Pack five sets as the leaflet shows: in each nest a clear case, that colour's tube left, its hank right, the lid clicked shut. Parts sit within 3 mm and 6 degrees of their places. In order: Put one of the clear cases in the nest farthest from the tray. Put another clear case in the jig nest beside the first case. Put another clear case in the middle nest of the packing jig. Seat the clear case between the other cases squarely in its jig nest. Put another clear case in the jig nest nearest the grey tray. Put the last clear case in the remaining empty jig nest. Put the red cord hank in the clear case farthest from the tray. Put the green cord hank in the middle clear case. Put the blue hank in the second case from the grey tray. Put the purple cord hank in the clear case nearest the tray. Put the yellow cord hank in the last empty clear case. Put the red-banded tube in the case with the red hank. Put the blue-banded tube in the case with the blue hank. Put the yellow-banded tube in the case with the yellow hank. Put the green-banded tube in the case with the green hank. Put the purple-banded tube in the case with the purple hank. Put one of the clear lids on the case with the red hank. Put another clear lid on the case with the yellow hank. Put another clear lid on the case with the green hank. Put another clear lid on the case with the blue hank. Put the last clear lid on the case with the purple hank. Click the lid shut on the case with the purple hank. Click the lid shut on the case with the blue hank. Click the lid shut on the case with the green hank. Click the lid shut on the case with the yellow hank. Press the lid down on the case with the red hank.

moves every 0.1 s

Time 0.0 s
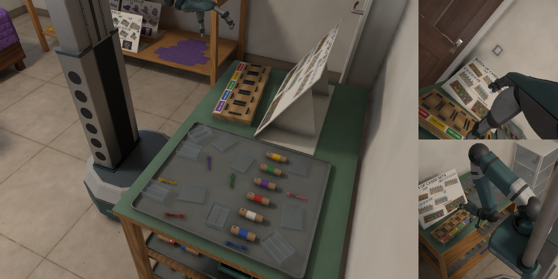C543 R508618519546588486581452467096t515488623i521606624m504606625e487502522

hold
R504495499
R512488496500500501500
R521478493501500503500
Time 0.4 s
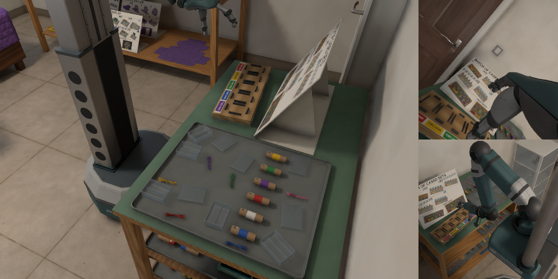C543 R511615518545588487582453467096t515488623i521606624m504606625e486499523

R529469491502499506500
R534462489502499509500
R538457488503499513500
R538453487504499516500
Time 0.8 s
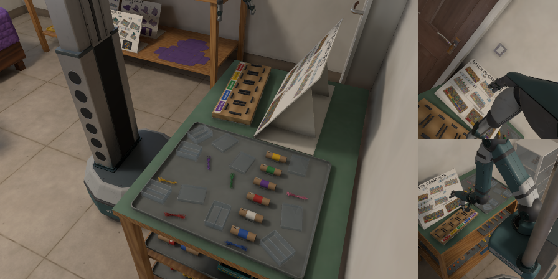C543 R525600514532594491588466466096t515488623i521606624m504606625e470476529

R537452488505499519500
R530456490506499520500
R522463493506499520500
R509476497504499515500
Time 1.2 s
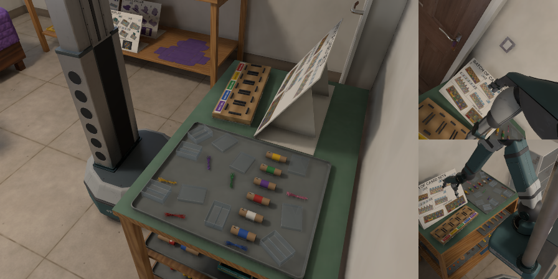C543 R536583510507600498594493466096t515488623i521606624m504606625e454463535

R498489500502499510500
R493498502501499505500
hold
hold
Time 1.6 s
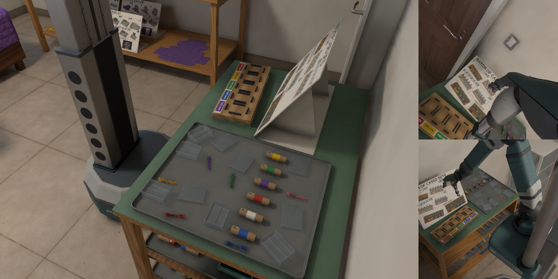C543 R534582511500600500595500467096t515488623i521606624m504606625e451462536

hold
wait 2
R500501500
R500505500e500505500
R500510500e500511500
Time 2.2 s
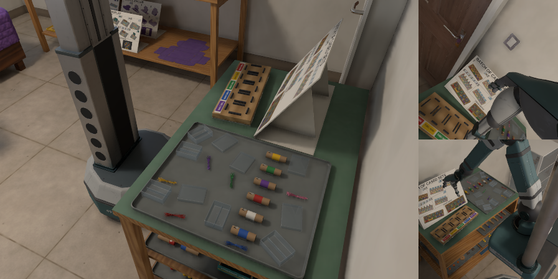C543 R534583511500600500595500467096t515488623i521606624m504606625e452463535

R499516500e499516500
R500520500e500520500
R500524500e502523499
R500526500e503524499
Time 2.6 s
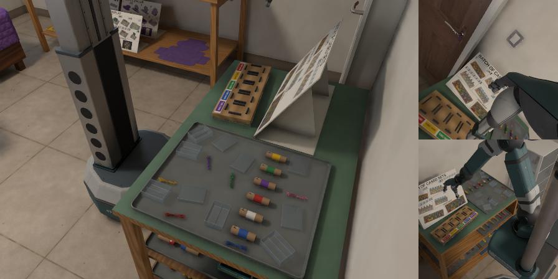C543 R534591511500600500595500467096t515488623i521606624m504606625e452470535

R500526500e503523499
R500523500e501522499
R500520499e499521500
R500520500e499521500
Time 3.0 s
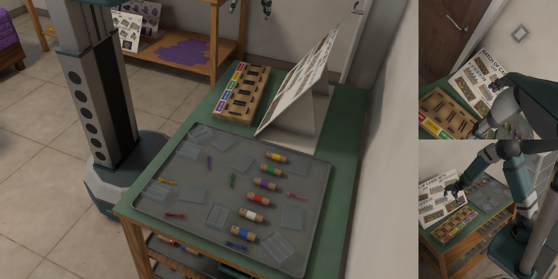C543 R534601511500600500595500467096t515488623i521606624m504606625e453480535

R500522500e500522500
R500523500e501523500
R500522500e500522500
R500520500e499521500
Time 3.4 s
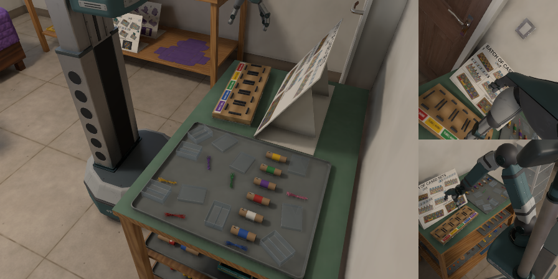C543 R534610511500600500595500467096t515488623i521606624m504606625e453489535

R500521500e500521500
R500521500e500521500
R500522500e500521500
R500520500e499521500
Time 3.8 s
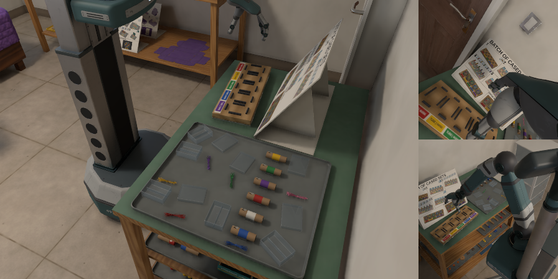C543 R534619511500600500595500467096t515488623i521606624m504606625e453497535

R499521500e499521500
R500521499e499521500
R500522499e500522500
R500522500e500522500
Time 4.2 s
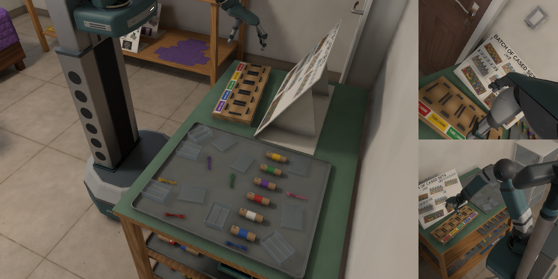C543 R534627511500600500595500467096t515488623i521606624m504606625e453506535

R500522500e500522500
R500522500e500522500
R500522500e500522500
R500519500e498521501
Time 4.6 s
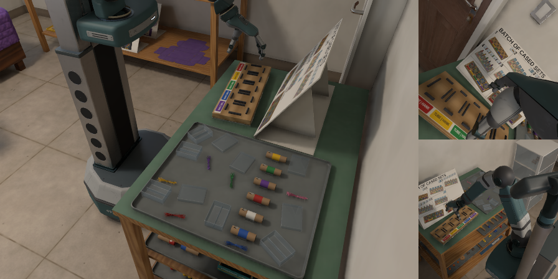C543 R534637511500600500595500467096t515488623i521606624m504606625e453515535

R500515500e495519502
R500509500e496513501
R500504500e498506501
hold
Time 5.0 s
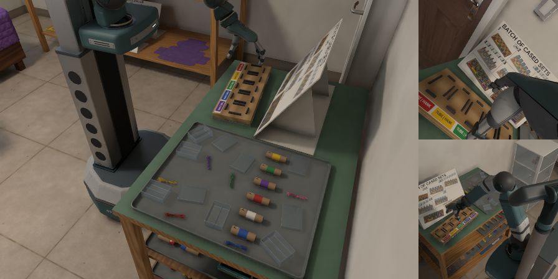C543 R534641511500600500595500467096t515488623i521606624m504606625e451521536

hold
hold
Rm500499500
Ri498500500m500488501
Ri496500500m500457488
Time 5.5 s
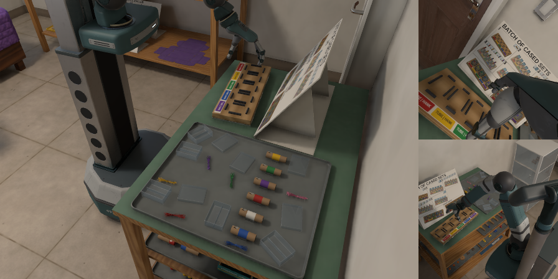C543 R534641511500600500595500467096t515488623i520606624m504598626e451521536

Ri495500500m501442464
Rm502457455
Ri498500500m502481466
hold
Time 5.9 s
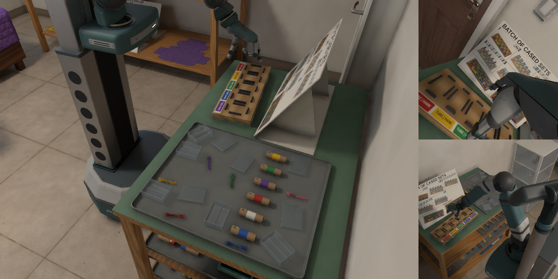C543 R534641511500600500595500467072t515488623i516605624m506544580e451521536

Rm500498493
Rm500500495
R497497496500501500500t500510501i500490501m500500497
R491490488500503500500t500512501i500489501
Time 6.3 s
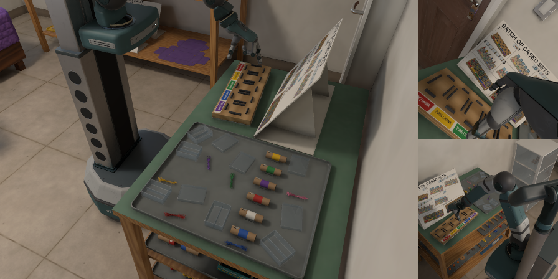C543 R533640510500600500594500466063t515493624i516599625m506544574e451521536

R481483478500506500500t500514501i500487501
R469479469500509500500t500512500i500487500
R458480463499511501500t500503501i500495501
R450482460499512501500t500515500i500485500m500500498
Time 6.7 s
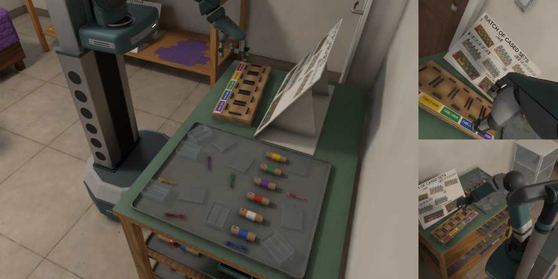C543 R520632498500600499589499455045t515505625i516587626m506543574e440516536

R444487460499513501500t500504500i500497500m500501500
R441491460499514501500t500501499m500500501
R439494461499515502500t500498500m500500501
R438496462499516502500
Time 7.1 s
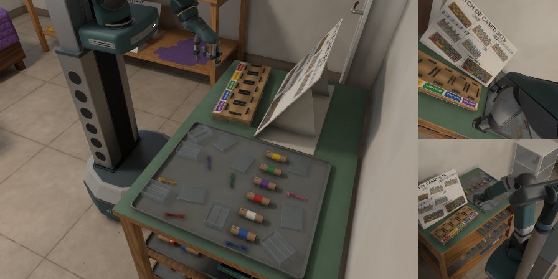C543 R497628483499600498578500437039t515509625i516583626m506544574e427513538

R437499463498516502500t500501500
R436501464498517502500
R435503465498517502500
R434505466499518502500
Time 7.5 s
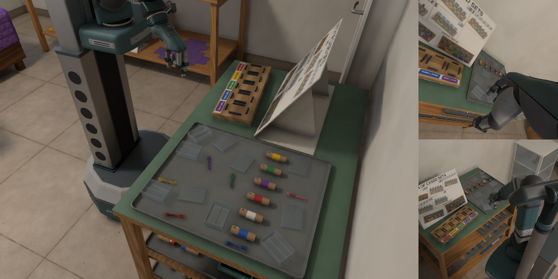C543 R473629470497600497561500421038t515510625i516583626m506544574e420512541

R433508467499518502500
R432510468499519502500
R432513470499518502500
R431515472499518503500
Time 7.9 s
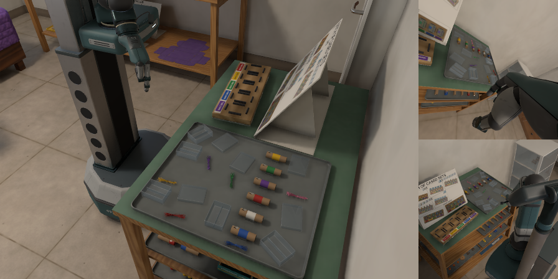C543 R448633458495600498539500408038t515510625i516583626m506544574e418512538

R431519475499518503500
R432523477499518502500
R436527481499516502500
R443530487499514502500
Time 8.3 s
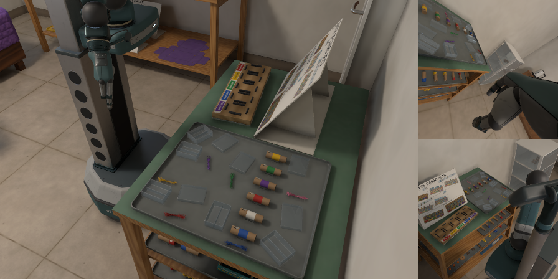C543 R423643450493600499516500401038t515510625i516583626m506544574e416514527

R454529493500511502500
R467523497500508501500
R479515499
R489507500499502501500
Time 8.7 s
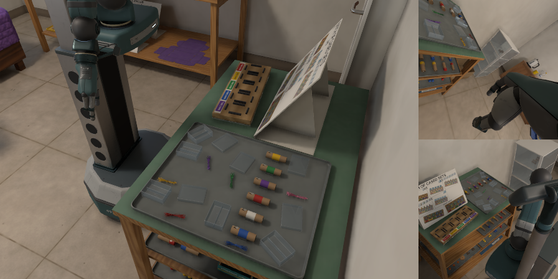C543 R412651449492600500507500400038t515510625i516583626m506544574e413518515

hold
hold
R499501500
B500500501
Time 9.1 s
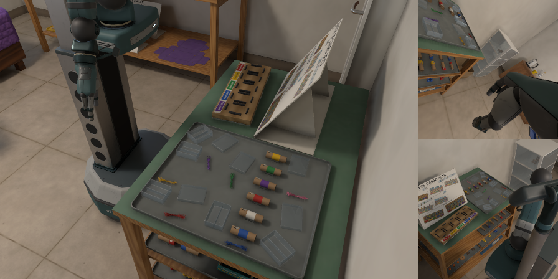C543 R412651449491600499506500400038t515510625i516583626m506544574e413519515

B501500506
B501500513
B502500521
B503500528
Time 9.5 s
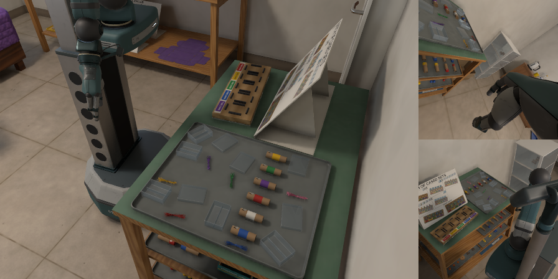C543 R416651449491600499510500401038t515510625i516583626m506544574e414519515

B504500535
R501500500 B505500542
B506500548
B506500554
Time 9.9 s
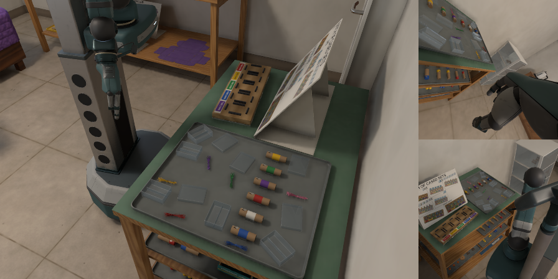C543 R431651451492600498523500403038t515510625i516583626m506544574e421519516

R501500500 B507500560
B507500566
B508501571
B508501575
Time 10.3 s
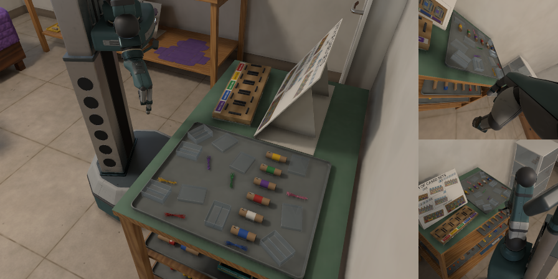C543 R453651458492600496541500409038t515510625i516583626m506544574e430519519

R500500501 B509501579
B509501582
B510501585
B510501587
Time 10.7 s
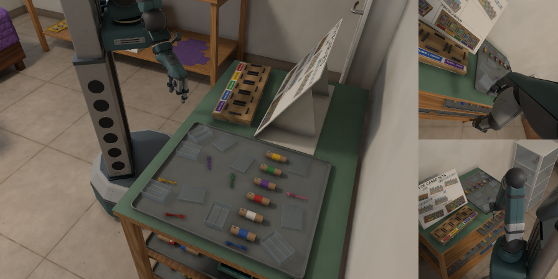C543 R478651472493600495561500421038t515510625i516583626m506544574e441519526

B510501589
B510501589
B510501589
B510501590
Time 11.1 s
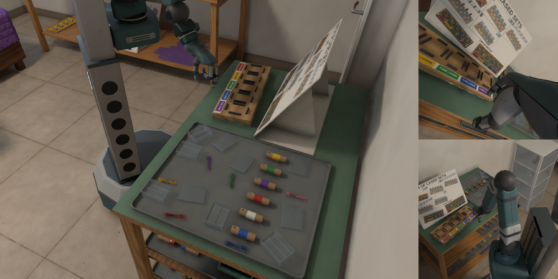C543 R500651493495600493579500439038t515510625i516583626m506544574e450519536

B510501589
B510501587
B510501585
B509501583
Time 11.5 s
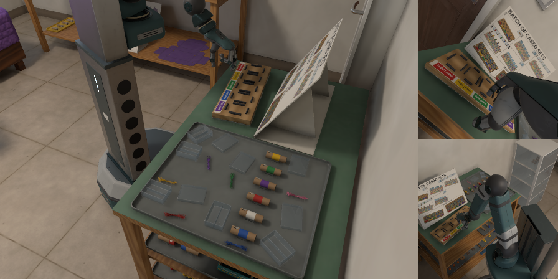C543 R516651519497600492592500460038t515510625i516583626m506544574e457519548

B509501579
B508501575
B508501570
B507501565
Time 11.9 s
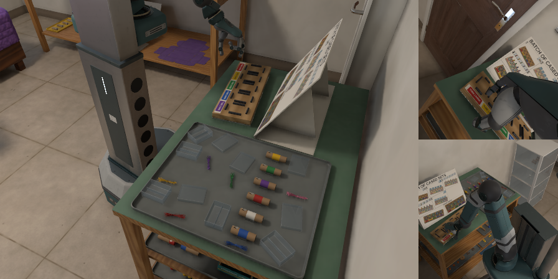C543 R524651543498600491598500480038t515510625i516583626m506544574e460519560

B507501560
B506501554
B505500548
B504500542
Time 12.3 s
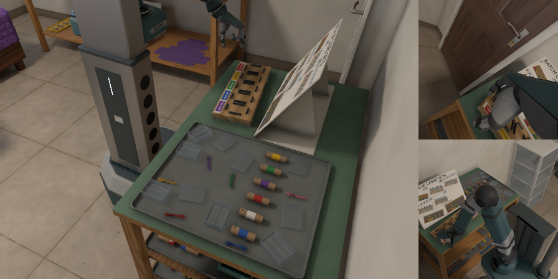C543 R527651561500600491600500495038t515510625i516583626m506544574e461519568

B504500535
R500500500 B503500528
B502500521
R500500499 B501500514
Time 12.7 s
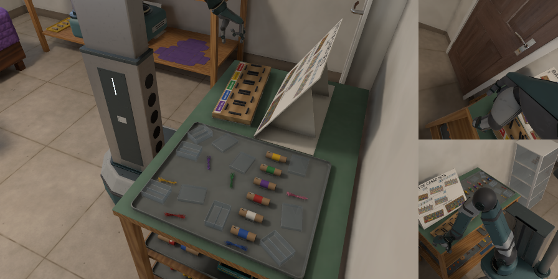C543 R527651570500600491600500503038t515510625i516583626m506544574e461519573

hold
hold
hold
hold
B497500500
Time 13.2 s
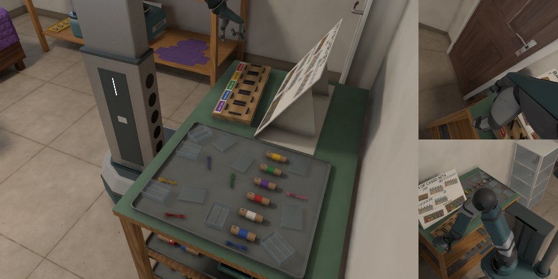C543 R527651570501600491600500503038t515510625i516583626m506544574e461519573

B490500500
B482500501
B474500502
B466500502
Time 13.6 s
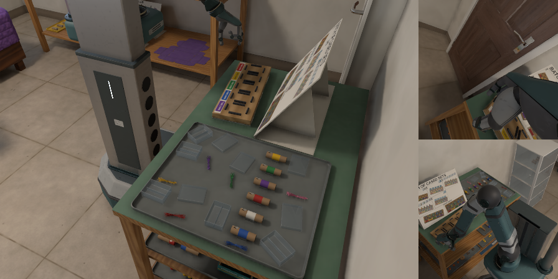C543 R524651563500600491600500503038t515510625i516583626m506544574e459519567

B459500502
B452500502
B446500502
B441500502
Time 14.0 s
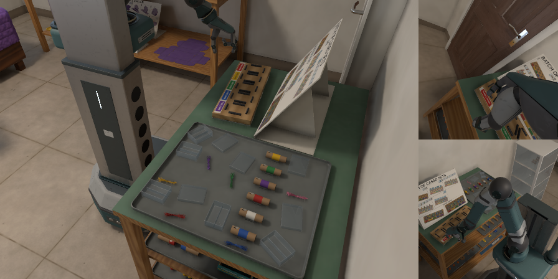C543 R516651545501600491600500503038t515510625i516583626m506544574e451519550

B436500502
B431500502
B428500502
B426500502
